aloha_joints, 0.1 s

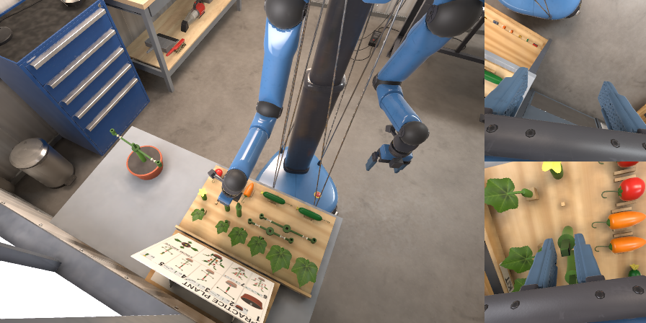R joints 17 3 91 -14 -95 -88, 423 -374 140, -8 -22 -97, -94 34 0, 26. L joints 0 -24 136 0 -112 0, 275 216 244, 0 0 -100, 0 100 0, 94. Torso joints 845. Base. Camera 813 -245 1158, -49 -7 -87, -11 99 -2
[0.000, -0.421, 2.376, -0.003, -1.953, 0.000, 1.00, 0.293, 0.055, 1.596, -0.238, -1.659, -1.532, 0.28, 0.845, 0.000, 0.000, 0.000]

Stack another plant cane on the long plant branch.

[0.000, -0.421, 2.376, -0.003, -1.953, 0.000, 1.00, 0.295, 0.054, 1.586, -0.239, -1.646, -1.531, 0.28, 0.845, 0.000, 0.000, 0.000]
